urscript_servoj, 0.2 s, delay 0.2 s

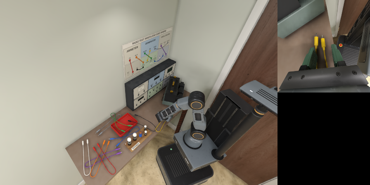R joints 37 11 137 -49 70 -29, 166 -250 25, -71 -35 -60, -44 90 -1, 42. Torso joints 365. Base. Camera 688 397 1039, -23 -69 -68, -95 31 1
servoj([0.6534, 0.2001, 2.3989, -0.8611, 1.2285, -0.5042])
rq_move(140)
set_torso([0.365])
set_base([0.000, 0.000, 0.0000])

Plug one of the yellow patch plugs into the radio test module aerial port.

servoj([0.7253, 0.1774, 2.4328, -0.9175, 1.1933, -0.5200])
set_base([0.000, 0.000, 0.0001])
